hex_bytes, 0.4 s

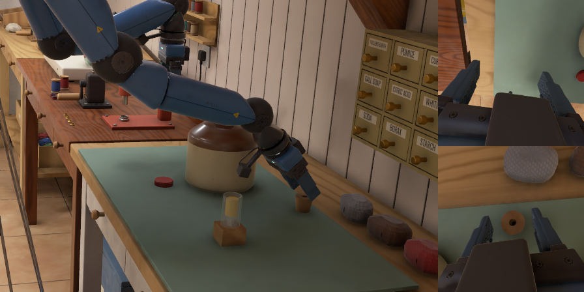R 233 522 1539, 57 77 29, 45 0 -89, 63. L -101 401 1917, 0 100 0, 29 0 -96, 94. Base. Camera 586, 2 28 96, 100 -8 0

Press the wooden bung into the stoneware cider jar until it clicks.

7B47FC8A780080080071E800800800800800800000800800800
